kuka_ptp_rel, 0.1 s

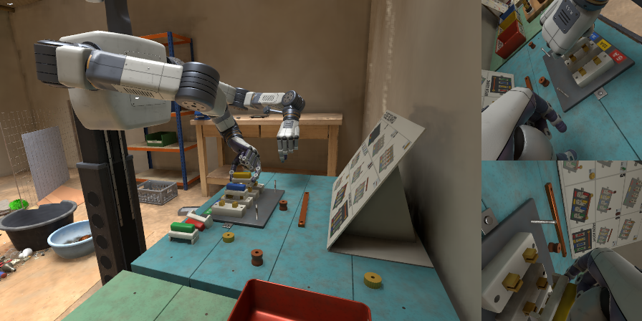R joints 79 -16 -116 87 51 -115 89, 426 44 875, 2 -71 -71, 100 3 0, 40, tips 20 8 125, 14 82 125, 6 45 63, -10 43 56, -22 42 50. L joints 52 56 -59 92 102 -70 -64, 509 243 898, 0 0 -100, -3 100 0, 13, tips 15 -27 125, 15 -67 125, 6 -43 74, -10 -40 66, -21 -39 60. Torso joints 725. Base. Camera 734 -684 1138, -38 89 -25, 92 38 -5

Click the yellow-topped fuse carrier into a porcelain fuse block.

R: PTP_REL {A1 -0.03, A2 -0.08, A3 0.00, A4 -0.14, A5 -0.02, A6 0.03, A7 -0.06}
R: GRIP(24.7)
R: SET_thumb({thumb_x -1.8, thumb_y 0.0, thumb_z 0.0})
L: GRIP(12.6)
